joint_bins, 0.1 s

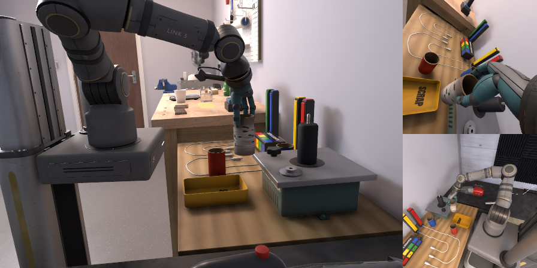R joints 93 53 89 119 -26 47 -57, 417 -36 215, 0 0 -100, 50 87 0, 47, tips 13 9 105, 18 69 105, 4 69 105. Torso joints 560. Base. Camera 334 -767 365, -4 97 -24, 100 2 -5

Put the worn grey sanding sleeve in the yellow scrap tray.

134 129 122 140 123 118 125 102 128 128 128 128 128 128 128 128 128 128 128 128 128
